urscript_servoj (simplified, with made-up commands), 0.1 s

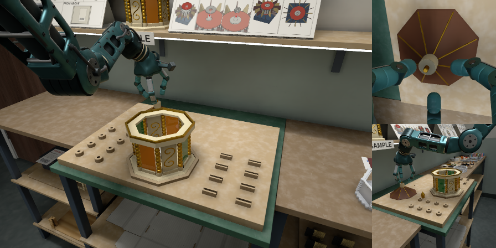R joints 5 31 72 -36 -66 -127, 627 -122 922, 17 -9 -98, -58 79 -18, 48, tips 0 -33 152, 27 16 152, -27 16 152. Torso joints 752. Base. Camera -156 -240 1242, 87 1 -49, 0 -100 -1
servoj([0.0932, 0.5427, 1.2509, -0.6219, -1.1592, -2.2079])
rq_move(173)
set_thumb([0.000, -0.033, 0.152])
set_index([0.027, 0.016, 0.152])
set_middle([-0.027, 0.016, 0.152])
set_torso([0.752])
set_base([0.000, 0.000, 0.0000])

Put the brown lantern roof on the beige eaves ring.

servoj([0.0942, 0.5402, 1.2364, -0.6341, -1.1289, -2.1865])
rq_move(184)
set_thumb([0.000, -0.032, 0.152])
set_index([0.025, 0.015, 0.151])
set_middle([-0.025, 0.015, 0.151])
set_base([0.000, 0.000, 0.0004])
